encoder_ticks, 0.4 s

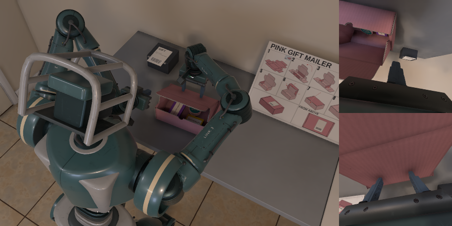R joints 104 16 -107 74 -73 82 50, 534 -68 986, -1 0 -100, -7 100 0, 70. L joints 127 11 -129 141 -137 83 140, 411 73 1020, 86 -1 -52, 1 100 0, 0. Torso joints 390. Base. Camera -255 -412 1964, 52 30 -80, 50 -87 0
3232,2233,827,2885,1218,2978,2619,70,3496,2174,585,3648,491,2989,3642,0,390,0,0,2048

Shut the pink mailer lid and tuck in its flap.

3209,2249,808,2935,1192,2937,2652,70,3566,2172,633,3616,601,2804,3419,0,391,0,0,2048
